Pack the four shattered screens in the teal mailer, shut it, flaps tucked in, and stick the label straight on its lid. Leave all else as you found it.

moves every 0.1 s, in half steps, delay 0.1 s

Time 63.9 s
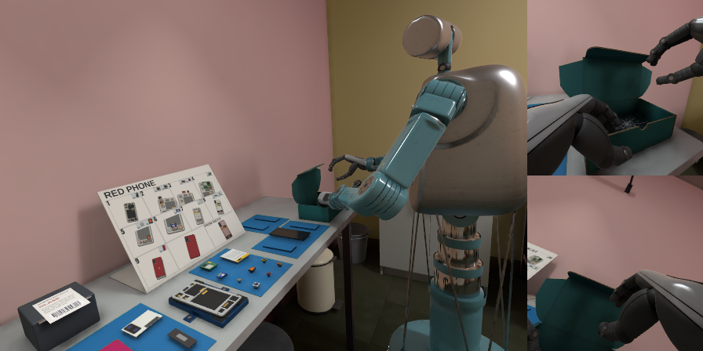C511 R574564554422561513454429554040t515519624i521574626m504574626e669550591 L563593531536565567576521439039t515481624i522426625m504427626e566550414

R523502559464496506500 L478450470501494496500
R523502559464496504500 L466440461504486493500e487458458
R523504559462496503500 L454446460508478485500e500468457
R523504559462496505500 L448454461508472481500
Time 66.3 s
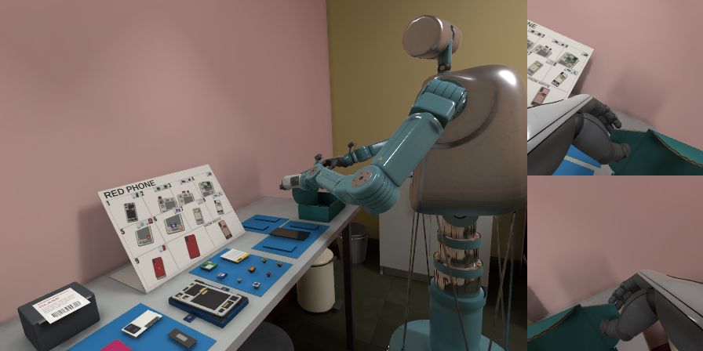C511 R563568590421542455450500587025t515525624i521566626m504566626e683536603 L525568533513543590599500486026t515474624i521433625m504433625e562548417

R499502498t500504500i500494500m500494500 Lt500496500i500505500m500505500e501502502
Rt500504500i500494500m500494500 Lt500496500i500505500m500505500
Rt500504500i500494500m500494500 Lt500496500i500505500m500505500
Rt500504500i500494500m500494500 Lt500496500i500505500m500505500
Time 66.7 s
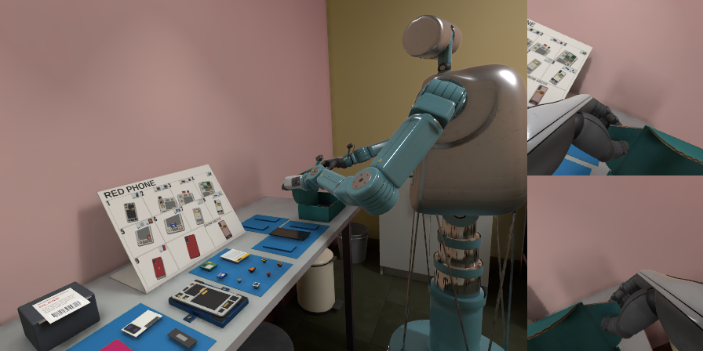C511 R563569589421542455451500587014t515529624i521559626m505559626e682536603 L525569534513543590599500486016t515470624i521439625m504439625e563548417

Rt500505500i500494499m500494499 Lt500496500i500505500m500505500
Rt500505500i500494499m500496499 Lt500495500i500505500m500505500
R500500500500498500500t500505500m500500499 Lt500495500i500505500m500505500
Rt500501500i500499500m500499500 Lt499500500i500505500m500505500
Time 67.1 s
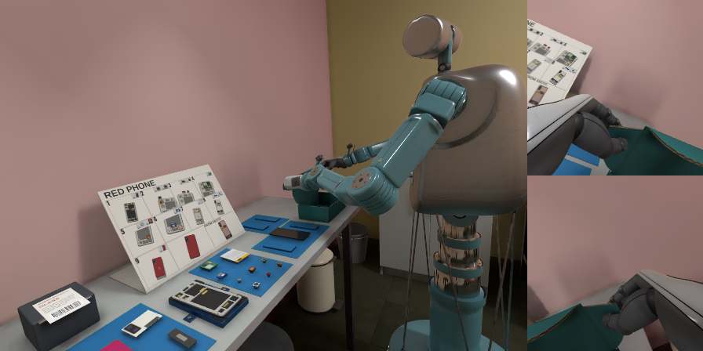C511 R563569589421542455450500587003t516534625i521552625m504554626e682536603 L525569534513543590599500486006t516465625i521444626m504445626e563548417

R500500500500500500500t500506498i500497499m500496499 L500500500500498500500t500497499i500502499m500502499
R500500498500504500500t501513495i499493496m500493497 L502500500500496500500t501490496i499505497m500504497
R503500497500510500500t501517493i499490495m500493496 L504500499500492500500t502482494i499508496m501505497
R505500495500512500500 L504500499500488500500t502482493i499508496m501506496
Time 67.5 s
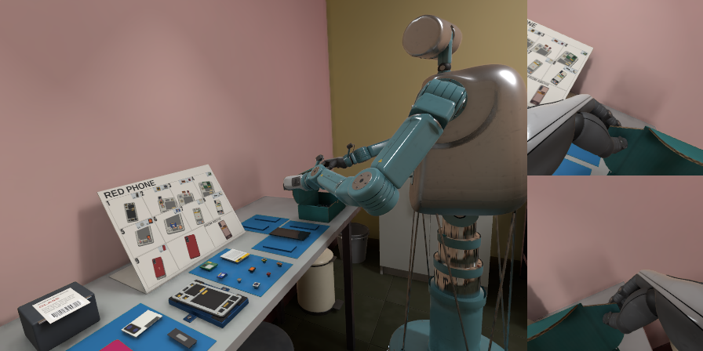C511 R563569589421542455451500587001t515536624i521550625m504553626e682536603 L526569534512543590599500487002t515464624i521448624m504446626e563549418

R505500495500514500500t502516494i499490496m500493496 L505500497500486500500i499508497m501507497
R505500497500514500500m500493497 L505500497500486500500i499509496
R505500497500514500500 L505500497502484500500
R505500495500516500500 L505500497502484500500m500508496
